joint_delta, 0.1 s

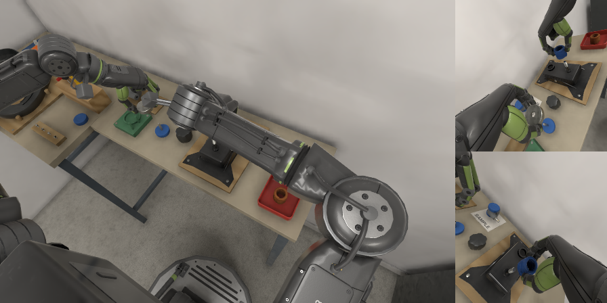R joints 105 9 -89 93 69 -82 75, 491 81 164, 1 0 -100, 98 21 0, 29, tips 15 24 124, 25 68 126, 5 68 125, -10 43 56, -22 42 51. L joints 125 74 -108 111 100 -64 7, 455 295 177, 0 0 -100, -86 51 0, 37, tips 16 -19 124, 24 -71 126, 6 -70 125, -11 -43 56, -22 -42 51. Torso joints 350. Base. Camera 200 -170 664, 41 32 -85, 50 -86 -8

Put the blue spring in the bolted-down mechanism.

R501493497510501511501485t502524493i498487496m500490496r500500500l501500500 L500499500500500499501485t502475494i498512497m500511496r500500500l501501500 B500500500
